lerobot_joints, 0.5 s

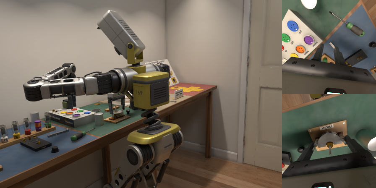R joints 82 26 -89 128 -96 93 -86, 284 -50 64, -1 0 -100, -14 99 0, 100. L joints 86 64 -73 129 98 -102 104, 329 232 147, -1 0 -100, -62 79 0, 34. Torso joints 344. Base. Camera -937 915 501, 70 -68 -21, -70 -71 -4
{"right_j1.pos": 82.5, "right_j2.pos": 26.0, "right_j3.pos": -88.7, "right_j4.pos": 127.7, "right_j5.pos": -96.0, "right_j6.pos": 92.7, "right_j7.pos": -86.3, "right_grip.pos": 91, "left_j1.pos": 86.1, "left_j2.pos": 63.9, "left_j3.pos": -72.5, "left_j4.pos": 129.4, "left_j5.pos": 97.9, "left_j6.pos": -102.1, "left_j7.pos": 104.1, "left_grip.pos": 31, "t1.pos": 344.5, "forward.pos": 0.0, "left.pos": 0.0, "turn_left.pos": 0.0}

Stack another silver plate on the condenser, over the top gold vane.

{"right_j1.pos": 82.4, "right_j2.pos": 25.9, "right_j3.pos": -89.0, "right_j4.pos": 128.0, "right_j5.pos": -96.7, "right_j6.pos": 92.6, "right_j7.pos": -86.0, "right_grip.pos": 100, "left_j1.pos": 86.1, "left_j2.pos": 63.9, "left_j3.pos": -72.5, "left_j4.pos": 129.4, "left_j5.pos": 97.9, "left_j6.pos": -102.1, "left_j7.pos": 104.1, "left_grip.pos": 31, "t1.pos": 344.5, "forward.pos": 0.0, "left.pos": 0.0, "turn_left.pos": 0.0}
